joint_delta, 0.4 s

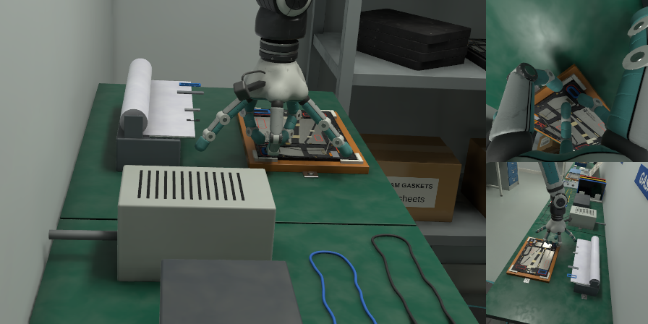R joints -33 66 92 0 22 117, 508 288 31, 0 0 -100, 10 -100 0, 34, tips 0 -24 131, 112 -36 129, 16 20 132, -16 19 131, -115 -37 127. Torso joints 866. Base. Camera 503 1506 488, 4 -93 -37, -100 -6 6

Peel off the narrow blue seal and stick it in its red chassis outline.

R542420579501500257503t500498501i500500500m499501501r500501501l502501502 B500500500
